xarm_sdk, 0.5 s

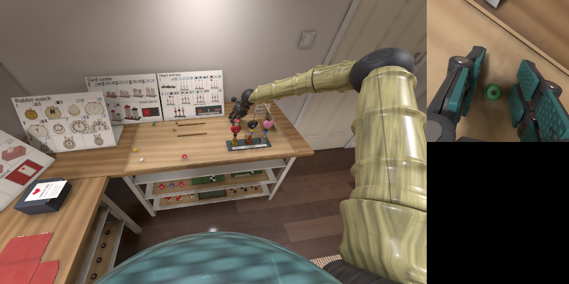R 950 -253 37, 44 16 -88, 35 -94 0, 38. Base. Head -7 45. Camera 131 -11 651, 70 -9 -71, -12 -99 0
arm.set_servo_cartesian([949.6, -252.5, 37.1, 179.9, -28.3, 20.4])
arm.set_gripper_position(290)
base.move(0.0, 0.0, 0.0)
head.move(-7.0, 45.0)

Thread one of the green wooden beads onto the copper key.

arm.set_servo_cartesian([949.9, -251.8, 36.9, 179.9, -28.3, 20.4])
arm.set_gripper_position(106)
